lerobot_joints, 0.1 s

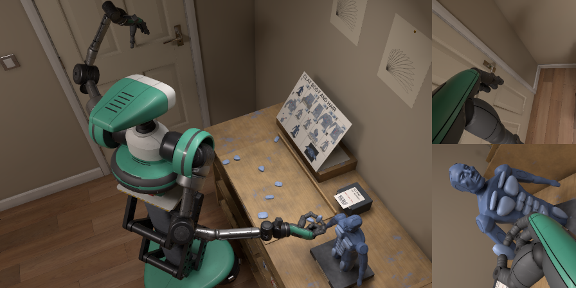R joints -44 -3 62 112 118 0 24, 120 -687 234, 93 -37 6, -35 -91 -22, 6, tips 18 32 106, 18 61 108, 6 45 63, -10 43 56, -22 41 51. L joints 106 57 -46 96 79 -115 32, 431 306 629, 0 0 -100, -100 0 0, 96, tips 15 12 123, 21 -106 124, 4 -106 125, -13 -107 122, -28 -104 102. Torso joints 331. Base. Camera -758 -822 1633, 56 37 -74, 47 -88 -9
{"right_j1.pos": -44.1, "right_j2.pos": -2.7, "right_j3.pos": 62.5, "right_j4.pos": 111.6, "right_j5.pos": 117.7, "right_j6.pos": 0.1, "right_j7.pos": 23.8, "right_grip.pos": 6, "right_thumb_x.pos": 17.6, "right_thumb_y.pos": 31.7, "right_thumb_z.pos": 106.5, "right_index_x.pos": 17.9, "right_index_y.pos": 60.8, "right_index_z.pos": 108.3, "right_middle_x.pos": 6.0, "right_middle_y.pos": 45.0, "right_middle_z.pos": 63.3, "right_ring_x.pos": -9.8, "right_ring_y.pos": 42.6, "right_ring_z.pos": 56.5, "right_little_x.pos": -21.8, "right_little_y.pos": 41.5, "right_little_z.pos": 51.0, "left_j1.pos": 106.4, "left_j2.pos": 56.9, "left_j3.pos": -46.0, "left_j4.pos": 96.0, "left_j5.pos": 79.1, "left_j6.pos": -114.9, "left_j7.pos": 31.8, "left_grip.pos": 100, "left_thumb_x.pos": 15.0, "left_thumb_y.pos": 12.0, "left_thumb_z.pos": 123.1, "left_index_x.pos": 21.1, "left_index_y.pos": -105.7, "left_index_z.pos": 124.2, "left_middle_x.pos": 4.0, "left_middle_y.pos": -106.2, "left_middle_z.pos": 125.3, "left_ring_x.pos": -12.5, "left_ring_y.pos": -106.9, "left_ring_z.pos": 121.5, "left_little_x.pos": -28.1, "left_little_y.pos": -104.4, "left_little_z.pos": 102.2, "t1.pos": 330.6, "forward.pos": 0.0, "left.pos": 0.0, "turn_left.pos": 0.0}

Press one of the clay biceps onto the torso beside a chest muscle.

{"right_j1.pos": -40.3, "right_j2.pos": -1.6, "right_j3.pos": 57.7, "right_j4.pos": 110.6, "right_j5.pos": 116.6, "right_j6.pos": 16.6, "right_j7.pos": 28.9, "right_grip.pos": 0, "right_thumb_x.pos": 17.6, "right_thumb_y.pos": 36.6, "right_thumb_z.pos": 103.6, "right_index_x.pos": 18.9, "right_index_y.pos": 53.9, "right_index_z.pos": 105.0, "right_middle_x.pos": 6.0, "right_middle_y.pos": 45.0, "right_middle_z.pos": 63.2, "right_ring_x.pos": -9.9, "right_ring_y.pos": 42.8, "right_ring_z.pos": 56.3, "right_little_x.pos": -21.2, "right_little_y.pos": 41.7, "right_little_z.pos": 51.6, "left_j1.pos": 106.4, "left_j2.pos": 57.0, "left_j3.pos": -46.0, "left_j4.pos": 96.1, "left_j5.pos": 79.1, "left_j6.pos": -114.8, "left_j7.pos": 31.9, "left_grip.pos": 100, "left_thumb_x.pos": 15.0, "left_thumb_y.pos": 12.0, "left_thumb_z.pos": 123.1, "left_index_x.pos": 21.1, "left_index_y.pos": -105.7, "left_index_z.pos": 124.2, "left_middle_x.pos": 4.0, "left_middle_y.pos": -106.2, "left_middle_z.pos": 125.3, "left_ring_x.pos": -12.5, "left_ring_y.pos": -106.9, "left_ring_z.pos": 121.5, "left_little_x.pos": -28.1, "left_little_y.pos": -104.4, "left_little_z.pos": 102.2, "t1.pos": 331.1, "forward.pos": 0.0, "left.pos": -0.1, "turn_left.pos": 0.0}
